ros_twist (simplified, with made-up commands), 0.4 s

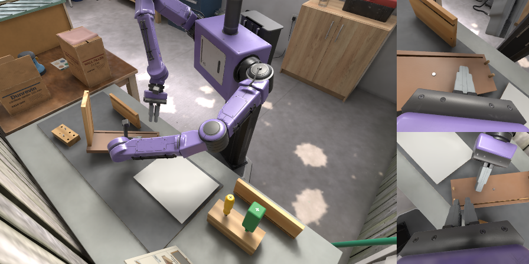R 434 34 882, 37 46 -80, 92 -27 27, 13. L 521 68 822, -45 -63 -63, -81 58 -1, 0. Base. Camera 644 773 1624, -35 -58 -74, -88 48 4

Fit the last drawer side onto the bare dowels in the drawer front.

right_twist: {linear: {x: 0.023, y: -0.032, z: 0.002}, angular: {x: -0.57, y: 0.08, z: 0.14}}
right_gripper: {position: 0.027}
left_twist: {linear: {x: 0.000, y: 0.000, z: 0.000}, angular: {x: 0.00, y: 0.00, z: 0.00}}
left_gripper: {position: 0.000}
cmd_vel: {linear: {x: 0.000, y: 0.000}, angular: {z: 0.000}}
